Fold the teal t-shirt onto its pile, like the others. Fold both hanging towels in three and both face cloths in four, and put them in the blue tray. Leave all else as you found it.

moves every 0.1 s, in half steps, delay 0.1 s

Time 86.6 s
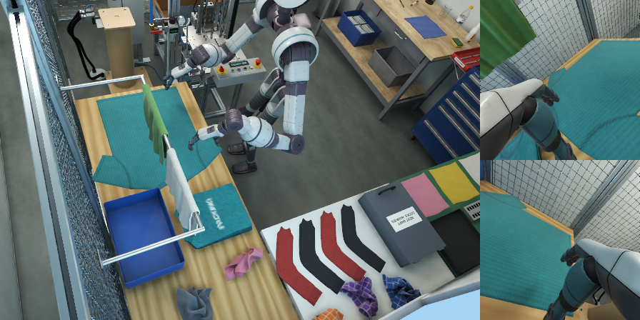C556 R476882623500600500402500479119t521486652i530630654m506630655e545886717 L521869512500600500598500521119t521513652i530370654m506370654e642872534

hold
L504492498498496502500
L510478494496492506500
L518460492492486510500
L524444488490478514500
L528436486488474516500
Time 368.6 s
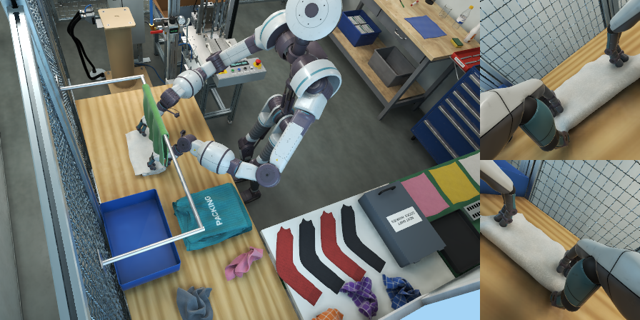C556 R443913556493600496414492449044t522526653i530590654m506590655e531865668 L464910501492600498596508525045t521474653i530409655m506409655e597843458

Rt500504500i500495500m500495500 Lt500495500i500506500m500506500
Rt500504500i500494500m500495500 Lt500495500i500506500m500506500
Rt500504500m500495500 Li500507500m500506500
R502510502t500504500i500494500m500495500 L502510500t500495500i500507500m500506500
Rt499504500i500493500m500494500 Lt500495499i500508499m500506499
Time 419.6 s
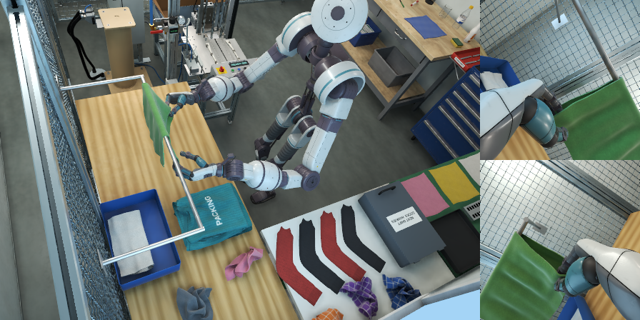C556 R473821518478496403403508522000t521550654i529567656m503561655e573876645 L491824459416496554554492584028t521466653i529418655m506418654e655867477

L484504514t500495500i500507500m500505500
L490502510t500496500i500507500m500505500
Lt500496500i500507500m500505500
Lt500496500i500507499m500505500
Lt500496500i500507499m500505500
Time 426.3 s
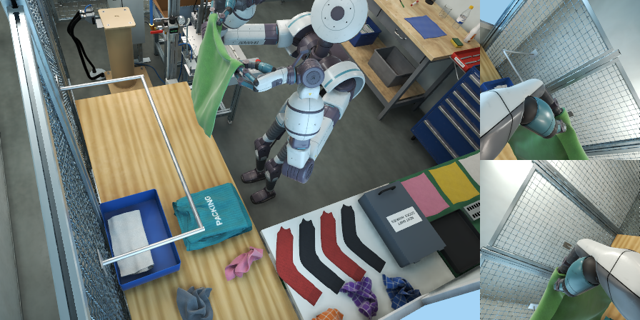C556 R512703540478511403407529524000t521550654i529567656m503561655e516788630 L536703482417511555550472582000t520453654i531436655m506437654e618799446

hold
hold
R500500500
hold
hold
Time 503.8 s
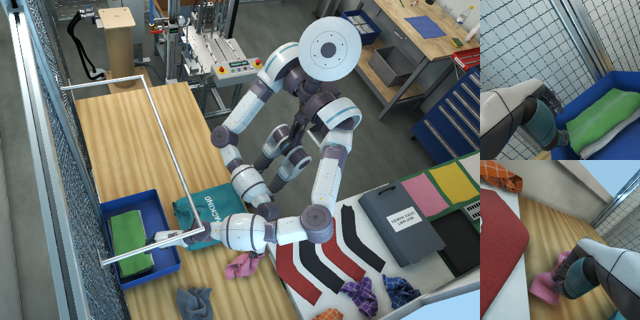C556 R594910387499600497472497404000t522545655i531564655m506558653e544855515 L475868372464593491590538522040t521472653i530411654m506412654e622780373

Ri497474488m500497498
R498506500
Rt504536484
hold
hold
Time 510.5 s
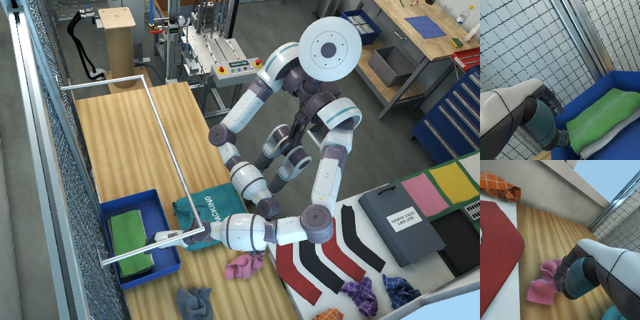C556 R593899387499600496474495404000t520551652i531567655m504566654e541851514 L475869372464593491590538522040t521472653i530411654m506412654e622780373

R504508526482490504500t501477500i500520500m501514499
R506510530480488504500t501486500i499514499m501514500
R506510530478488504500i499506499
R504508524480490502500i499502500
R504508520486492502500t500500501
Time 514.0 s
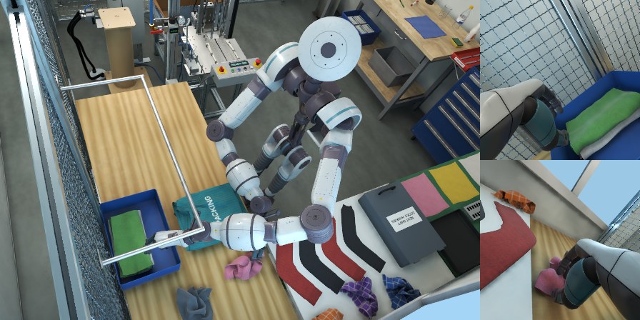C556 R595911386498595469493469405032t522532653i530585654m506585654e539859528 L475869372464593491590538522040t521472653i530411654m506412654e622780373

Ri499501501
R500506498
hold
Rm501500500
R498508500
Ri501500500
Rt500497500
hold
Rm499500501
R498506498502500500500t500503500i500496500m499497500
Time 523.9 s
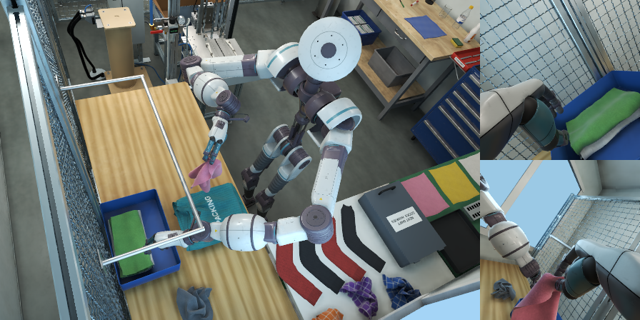C556 R522797445480580443474440424000t521552652i531573654m505571653e495816592 L475869372464593491590538522040t521472653i530411654m506412654e622780373

R500500504
hold
hold
hold
R500500500
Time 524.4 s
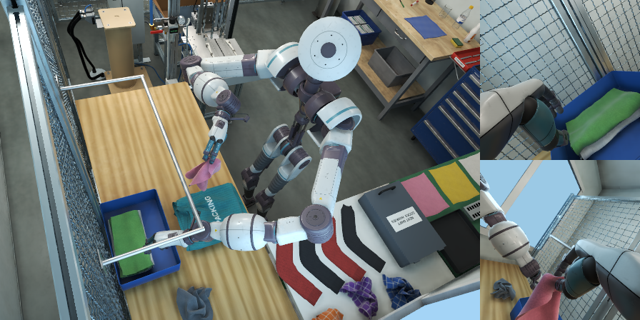C556 R522797445480580443474440424000t521552652i531573654m505571653e495816592 L475869372464593491590538522040t521472653i530411654m506412654e622780373

R484500514
R456498535498502500500
R433498553496504500500
R429500563496504500500
R433502567496504502500
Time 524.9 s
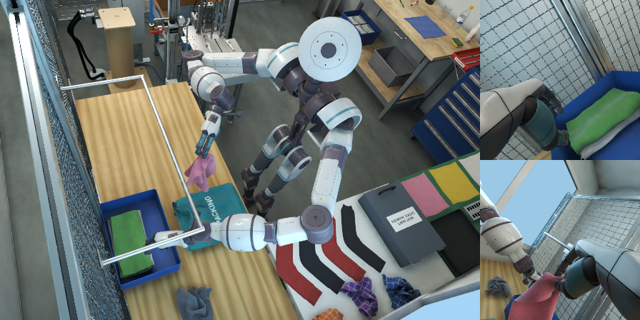C556 R513797453479579442473439426000t521552652i531573654m505571653e496815603 L475869372463593491590538522040t521472653i530411654m506412654e622780373

R437502565496506502500e525478598
R441504565496506500500e527474596
R443504569496506500500e533474596
R445508573496506502500e537474594
R445504573496506502500
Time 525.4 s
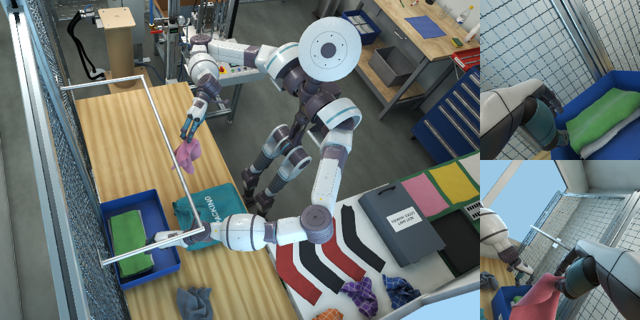C556 R496798471475577441470436429000t521552652i531573654m505571653e503810629 L475869372464593491590538522040t521472653i530411654m506412654e622780373

R447508575496506502500
R449506575496506502500
R453506577498506500500
R455506577498506500500
R457506579498506500500
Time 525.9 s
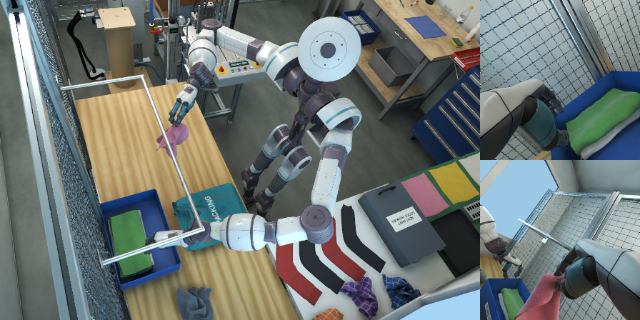C556 R483800491471574440467433433000t520552652i531573654m505571653e515800652 L475869372464593491590538522040t521472653i530411654m506412654e622780373

R457506579500506500500
R459504580500508500500
R459504582500508500500
R461504582500506500500
R463504582500506500500
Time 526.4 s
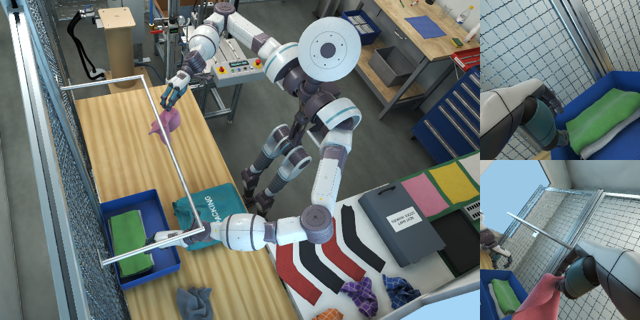C556 R472801513467574441463433436000t520552652i531573654m505571653e529785670 L475869372464593491590538522040t521472653i530411654m506412654e622780373

R465506584500506500500
R465504586502506500500
R471504576502506500500
R479504558500506500500
R486504538
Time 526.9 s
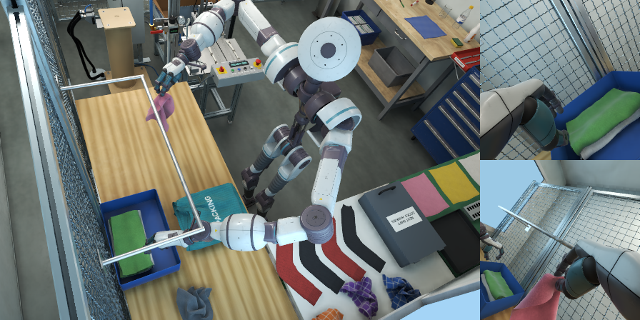C556 R463802534464574443460433437000t520552651i531573654m505571653e544766681 L475868372463593491590538522040t521472653i530411654m506412654e622780373

hold
hold
hold
hold
hold
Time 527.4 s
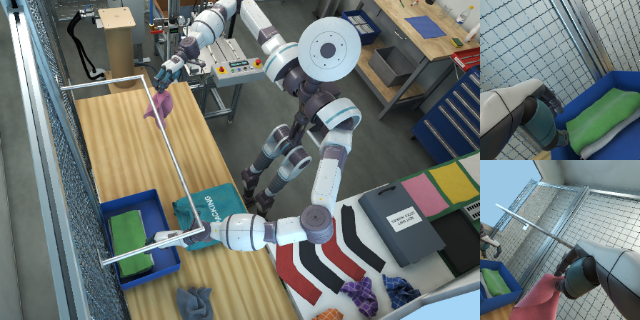C556 R462802537463574444460433438000t520553651i531573654m505571653e547764683 L475869372464593491590538522040t521472653i530411654m506412654e622780373

hold
hold
hold
hold
hold
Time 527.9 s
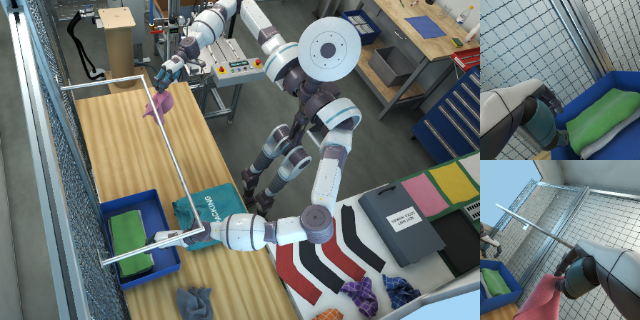C556 R462802537463574444460433438000t520553651i532573654m505571653e547764683 L475869372464593491590538522040t521472653i530411654m506412654e622780373

R500498498
hold
hold
hold
hold
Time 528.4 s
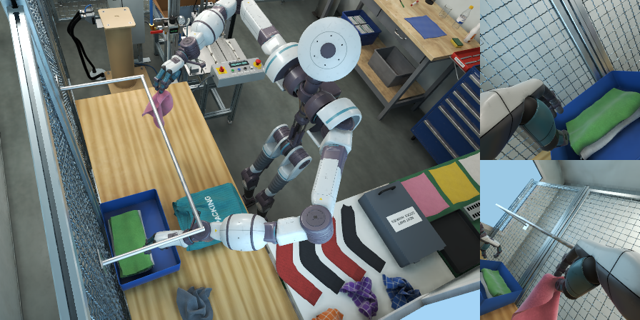C556 R462802537463574444460433438000t520553651i532573654m505571653e547764682 L475869372464593491590538522040t521472653i530411654m506412654e622780373

hold
hold
hold
hold
hold
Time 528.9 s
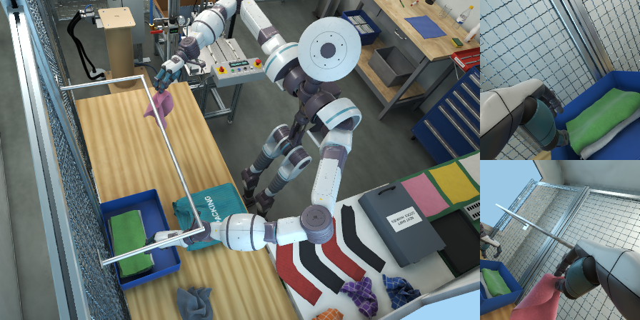C556 R462802537463574444460433438000t520553651i532573654m505571653e547764682 L475869372464593491590538522040t521472653i530411654m506412654e622780373

hold
hold
hold
hold
hold
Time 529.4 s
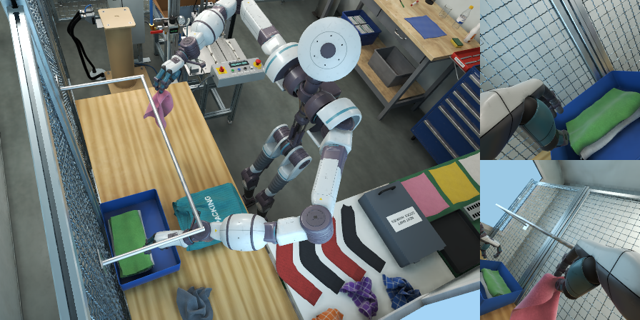C556 R462802537463574444460433438000t520553651i532573654m505571653e547764682 L475869372464593491590538522040t521472653i530411654m506412654e622780373

hold
hold
hold
hold
hold
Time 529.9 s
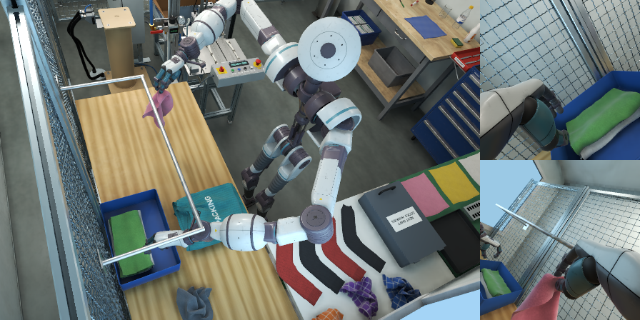C556 R462802537463574444460433438000t520553651i532573654m505571653e547764682 L475869372464593491590538522040t521472653i530411654m506412654e622780373

L502492510506500502500t500502500i500498500m500498500
L504484522514498506500t500506500i500495500m500494500
L508474540522496508500t500509500i500492500m500491500
L509470554528494510500t500508500i500492500m500492500
L511468566530494512500
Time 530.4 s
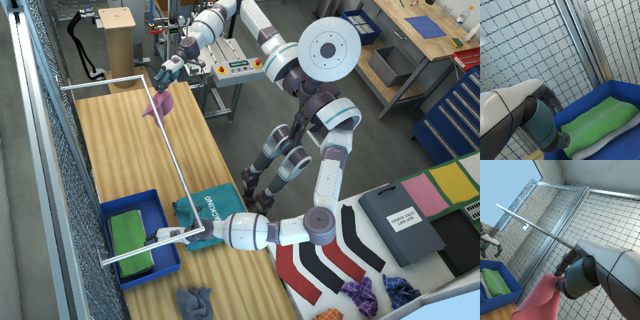C556 R462802537463574444460433438000t520553651i532573654m505571653e547764682 L476864379460591501588539528053t521479653i530405654m506405655e626781372

L513476572530494512500
L513478576530496512500e536542496
L515482580530496514500e534546500
L515488582530496514500
L517494582530494512500
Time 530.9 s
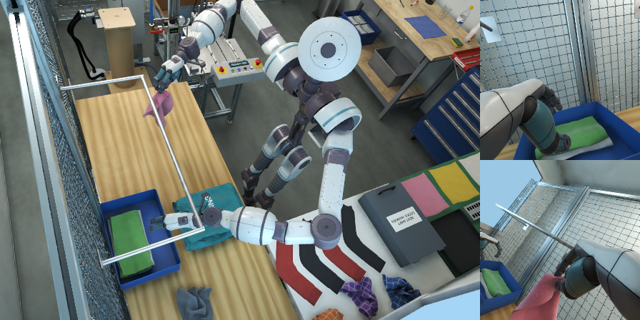C556 R462802537463574443460433438000t520553651i532573654m505571653e547764682 L479858399449583522581539543060t521482653i530402654m506402655e635790371

L517498584528496510500
L517498584526496510500
L519498586524496510500e518562512
L519500586524496510500e516560514
L519500586524496510500e512562518
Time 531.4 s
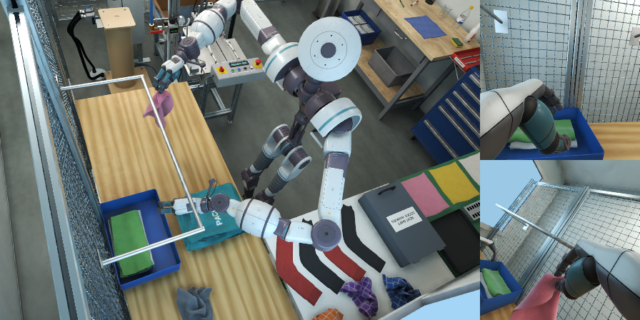C556 R462802537463574444460433438000t520553651i532573654m505571653e547764682 L484856422440571538576534556060t521482653i530402654m506402655e641806373

L519498586522496510500e510562522
L519502586522496510500
L519502586522496510500
L519506586522496508500
L519504586524496510500e504570534
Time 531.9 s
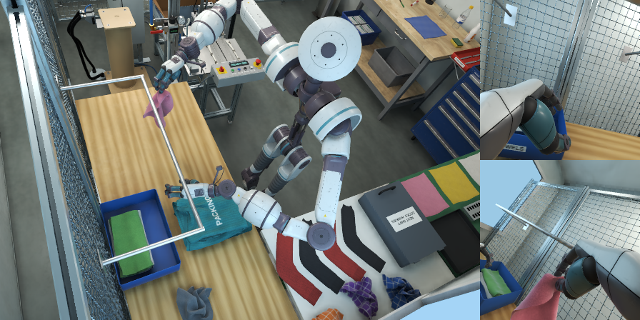C556 R462802537463574444460433438000t520553651i532573654m505571653e547764682 L489855445433556548571528565060t521482653i530402654m506402655e644823379

R500500500 L521504586524496510500
L521506588522498510500
L519506588520498508500
L519506586518496508500e497570550
L519508588520496508500e497570554
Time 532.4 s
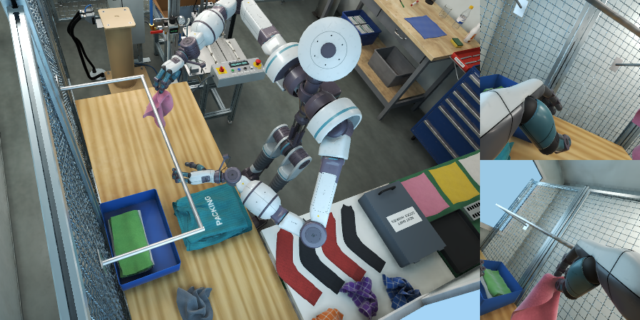C556 R462802537463574444460433438000t520553651i532573654m505571653e547764682 L494855468428541556567520572060t521482653i530402654m506402655e645842389

L519510588520496508500e501574562
L521512586522496508500e507578570
L521512584522496510500e509574572
L517512570518498508500e509562564
L511508550512498506500e509546550
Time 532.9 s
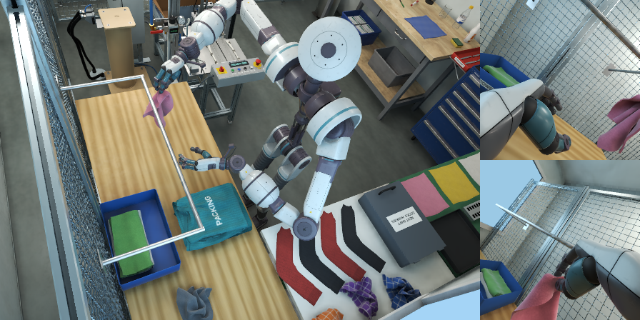C556 R462802537463574444460433438000t520553651i532573654m505571653e547764682 L499857490423524559563511577060t521482653i530402654m506402655e645860405

L506504524508498504500
L502502508
hold
hold
hold
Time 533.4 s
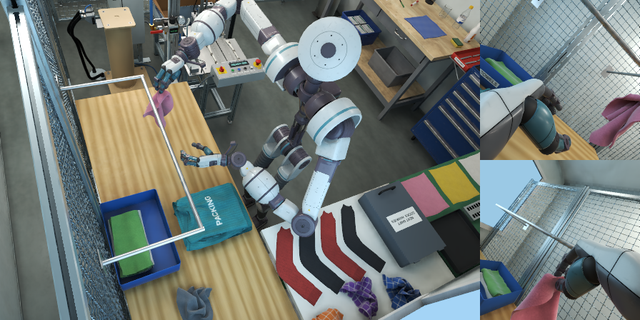C556 R462802537463574444460433438000t520553651i532573654m505571653e547764682 L500858494422520559562509578060t521482653i530402654m506402655e647867413

R500500500
hold
L498500502
hold
hold
hold
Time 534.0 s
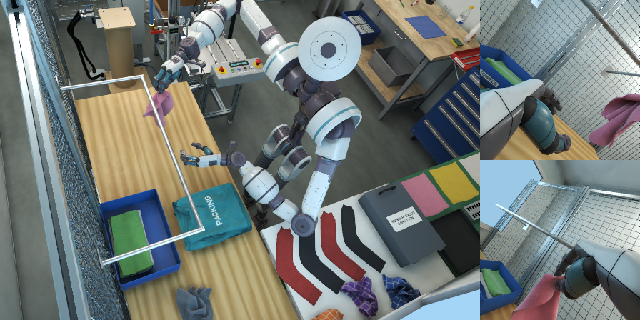C556 R462802537463574444460433438000t520553651i532573654m505571653e547764682 L500858495422520559562509578060t521482653i530402654m506402655e646867413

hold
L494502512504500502500t500495500i500503500m500504500
L484502528508498508500t500494500i500507500m500505500
L471502546512496512500t500494500i500506500m500505500e499564594
L463502556516494516500i500505500m500505500e510584638
L459504560518492516500t500497500i500504500m500505500e514586666
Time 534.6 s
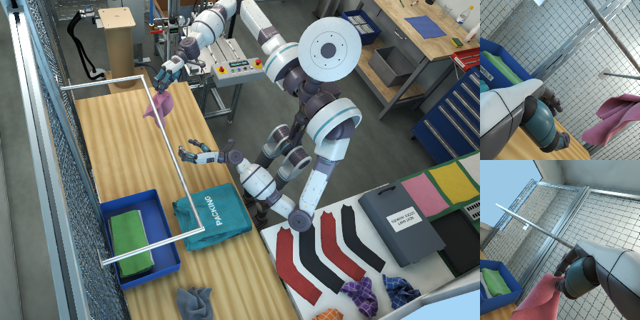C556 R462802536463574444460433438000t520553651i532573654m505571653e547764682 L496858501420511559560508580049t521476653i530408654m506407655e646874422

L457504555516492514500i500504500e510574672
L453502551512494512500t500497500e492550646
L449502545510496510500t500496500i500503500m500502500e475528612
L456500535508496508500t500501500i501500500m500501500e471514578
L468504526506496504500t500499500i500501500e477508554
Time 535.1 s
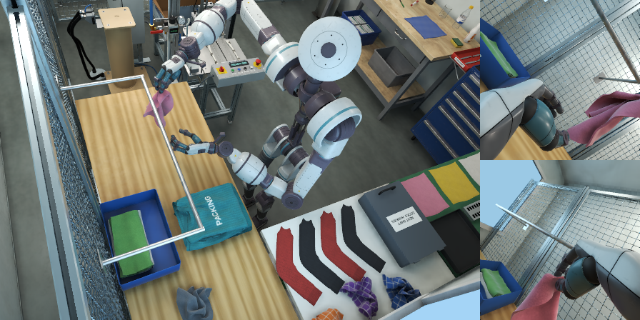C556 R462802537463574444460433438000t520553651i532573654m505571653e547764682 L483857515417495556556505583040t521472653i530413654m506412655e644889459

L484504512i500499500e490504530
Lt500499500
hold
hold
hold
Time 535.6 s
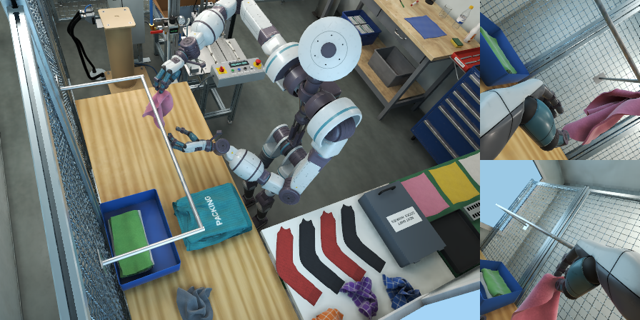C556 R462802537463574444460433438000t520553651i532573654m505571653e547764682 L480858517417493555554504584040t521472653i530412654m506412654e641890467

hold
hold
hold
hold
hold
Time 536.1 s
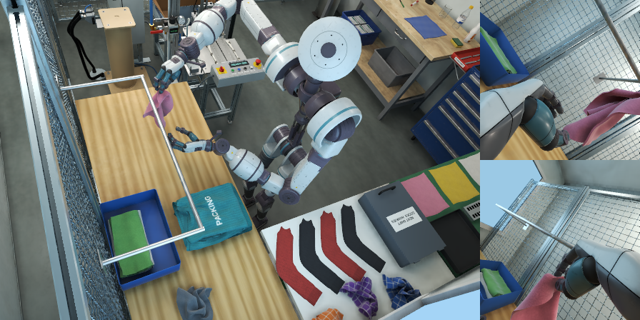C556 R462802537463574444460433438000t520553651i532573654m505571653e547764682 L480858517417493555554504584040t521472653i530412654m506412654e641890467

hold
hold
hold
hold
hold
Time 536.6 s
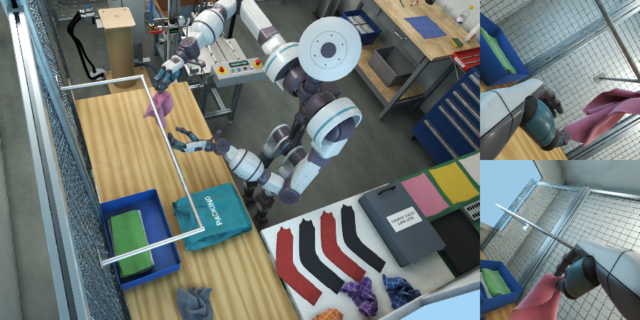C556 R462802537463574444460433438000t520553651i532573654m505571653e547764682 L480858517417493555554504584040t521472653i530412654m506412654e641890467

hold
hold
hold
hold
hold
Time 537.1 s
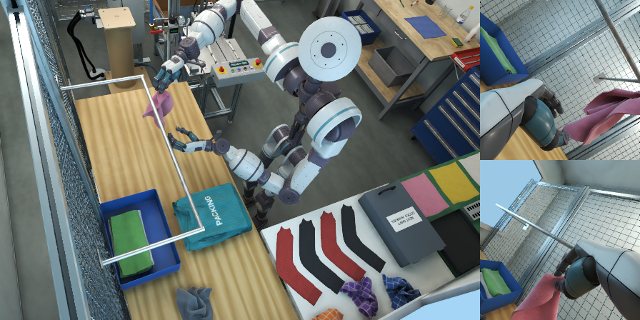C556 R462802537463574444460433438000t520553651i532573654m505571653e547764682 L480858517417493555554504584040t521472653i530412654m506412654e641890467

hold
hold
hold
hold
hold
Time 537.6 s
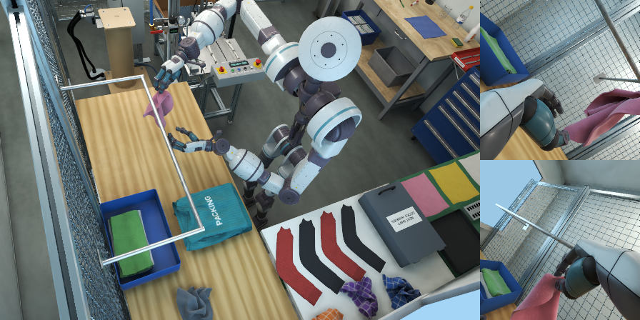C556 R462802537463574444460433438000t520553651i532573654m505571653e547764682 L480858517417493555554504584040t521472653i530412654m506412654e641890467

hold
hold
hold
L494502500500502498500t500502500i500498500m500498500
L488506502500504498500t500505500i500495500m500495500
L480510504500506496500
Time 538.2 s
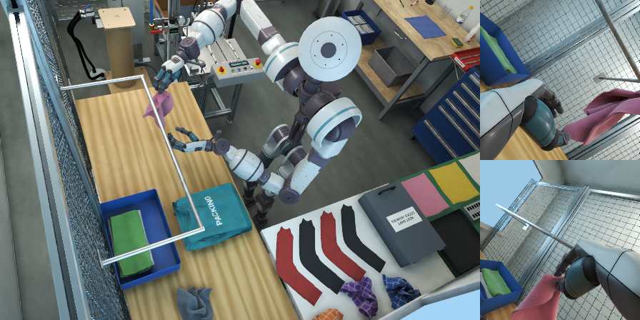C556 R462802537463574444460433438000t520553651i532573654m505571653e546764682 L480858517417493555555504583041t521472653i530411654m506412655e641890466

L476512508500506494500
L472506508500504496500
L472506512498504496500
L474502514
L474502516500502498500e470494502
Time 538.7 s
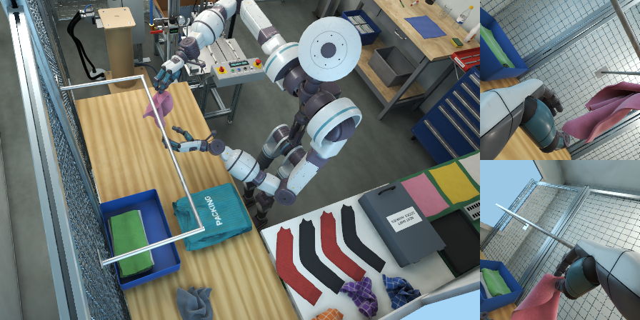C556 R462802537463574444460433438000t520553651i532573654m505571653e546764682 L473861519419496559559502581050t521477653i530407654m506407655e634888464

L476504518e472496508
L474500518e474496514
L476500518e476496518
L478500518e478496518
L482502516
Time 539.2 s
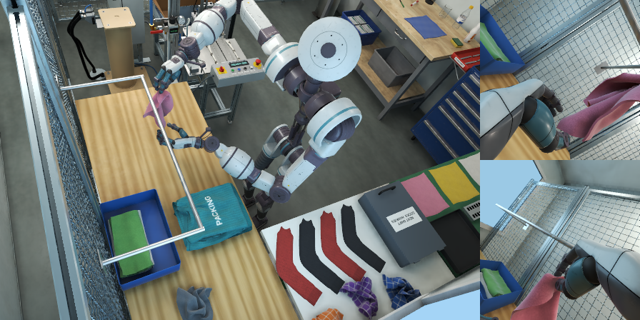C556 R462802537463574444460433438000t520553651i532573654m505571653e547764682 L466861524420496560560501580050t521477653i530407654m506407655e627887467

L486498512
L492500504
hold
hold
hold
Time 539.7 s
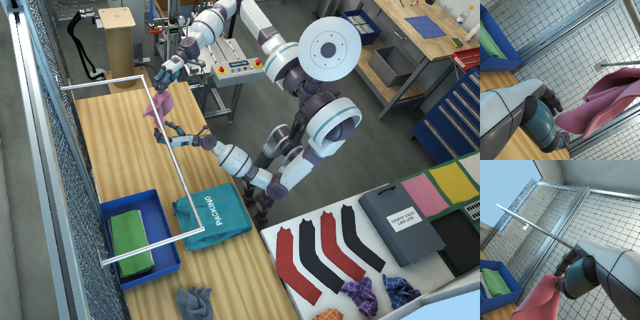C556 R462802537463574444460433438000t520553651i532573654m505571653e547764682 L463861526420497559559501580050t521477653i530407654m506407655e624887470

hold
hold
hold
hold
hold
hold
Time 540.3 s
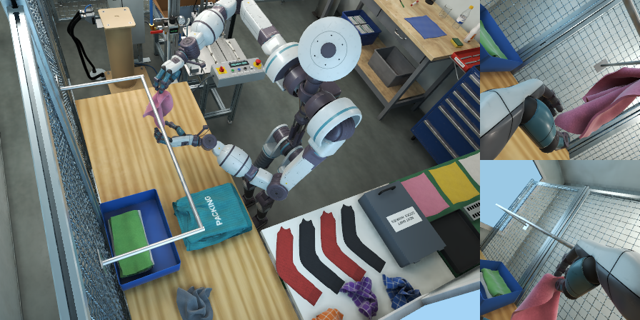C556 R462802537463574444460433438000t520553651i532573654m505571653e547764682 L463861526420497559559501580050t521477653i530407654m506407655e624887470

hold
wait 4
Lt500496500i500503500m500504500
L500498500t500494500i500505500m500505500
Lm500505500
Lt500496500i500505500m500505500
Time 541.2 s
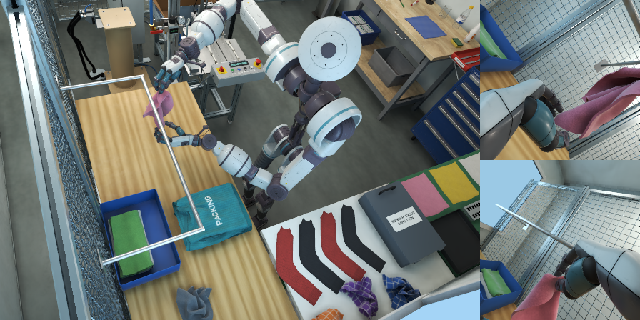C556 R462802537463574444460433438000t520553651i532573654m505571653e547764682 L463861526420497559559501580044t521474653i530409654m506410655e624887470

Lt500497500i500504500m500505500
Lt500497500i500505500m500505500
Lt500497500i500505500m500505500
Lt500497500i500504500m500505500
Lt500497500i500505500m500505500
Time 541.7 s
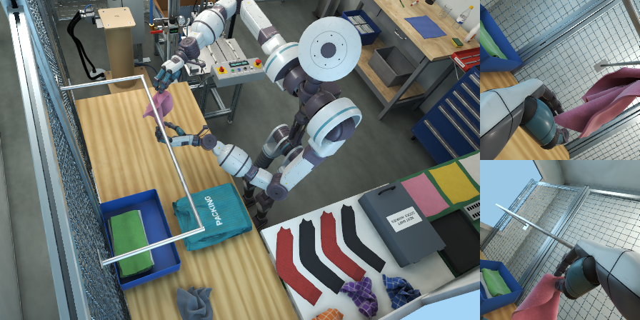C556 R462802537463574444460433438000t520553651i532573654m505571653e547764682 L463861526420497559559501580031t522469653i530417654m506418655e624887470

Lt500496500i500505500m500505500
Lt500496500i500505500m500505500
Lt500496500i500505500m500505500
Lt500496500i500505500m500505500
Lt500496500i500505500m500505500
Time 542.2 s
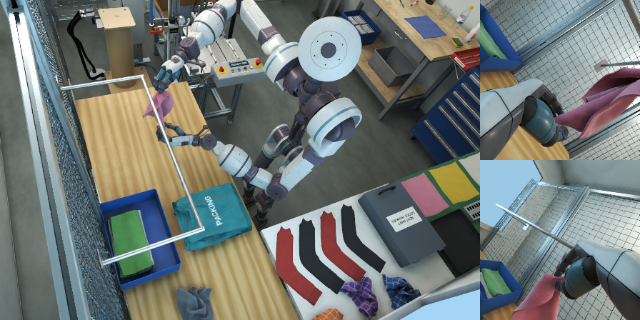C556 R462802537463574444460433438000t520553651i532573654m505571653e547764682 L463861526420497559559501580019t522464653i530424655m506426655e624887470

Lt499496500i500505500m500505500
Lt499496500i500505500m500505500
Lt500496500i500505500m500505500
Lt500496500i500506500m500505500
Lt500495500i500506500m500505500
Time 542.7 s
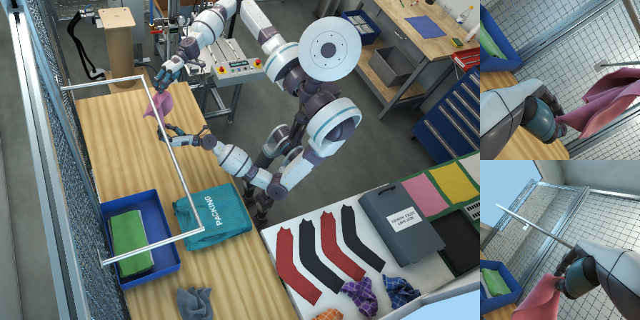C556 R462802537463574444460433438000t520553651i532573654m505571653e547764682 L463861526420497559559501580005t521458653i530432655m506433655e624887470

Lt500495500i500506499m500505499
Lt500494500i500506499
Lt500497500i500504499m499500500
Lt501485496i499512496m500503499
Lt503473489i499521491m500508496
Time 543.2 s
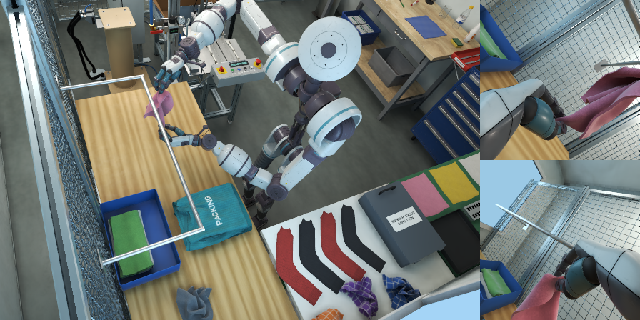C556 R462802537463574444460433438000t520553651i532573654m505571653e547764682 L463861526420497559559501580000t521456654i530434656m506439654e624887470

Lt504463484i498527488m501511494
Li496525488
Lt505468486i492522490m501506497
L500498500i496524489
Lt507469486
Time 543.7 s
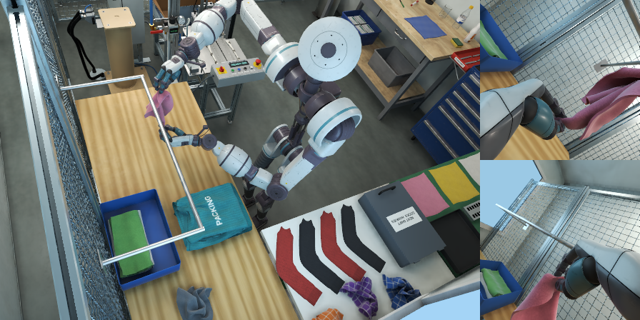C556 R462802537463574444460433438000t520552651i532573654m505571653e547764682 L463861526420497559559501580000t518451652i530436655m505443652e624887470

L500498500
L500498500
hold
hold
hold
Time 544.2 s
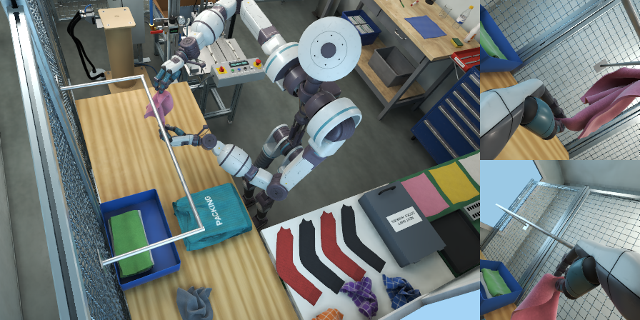C556 R462802537463574444460433438000t520553651i532573654m505571653e547764682 L463860526420497559559501580000t518451652i530436655m505443652e624887470

hold
hold
hold
hold
hold
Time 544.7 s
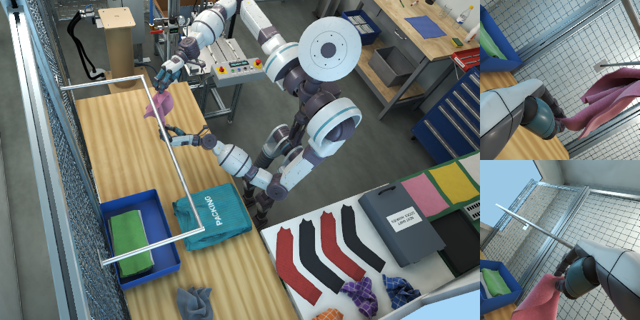C556 R462802537463574444460433438000t520553651i532573654m505571653e547764682 L463860526420497559559501580000t518451652i530436655m505443652e624887470

hold
hold
hold
hold
hold
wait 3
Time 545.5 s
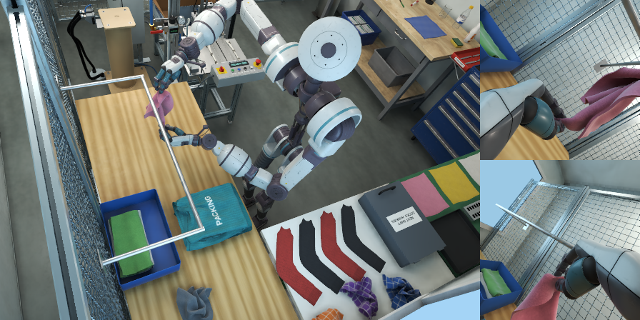C556 R462802537463574444460433438000t520553651i532573654m505571653e547764682 L463860526420497559559501580000t518451652i530436655m505443652e624887470

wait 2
Re500508500
hold
Re500510500
hold
Re500510500
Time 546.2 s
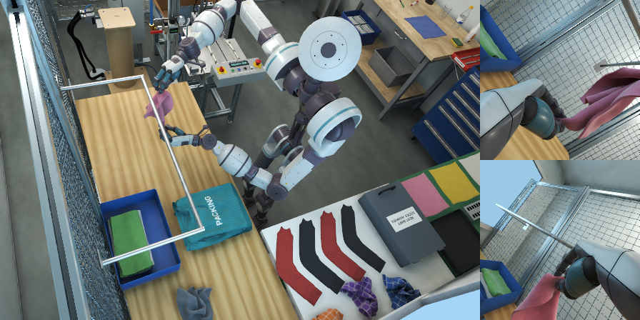C556 R462802537463574444460433438000t520552651i532573654m505571653e547766683 L463860526420497560559501580000t518451652i530436655m505443652e624887470

hold
Re500512500
hold
hold
Re502510502
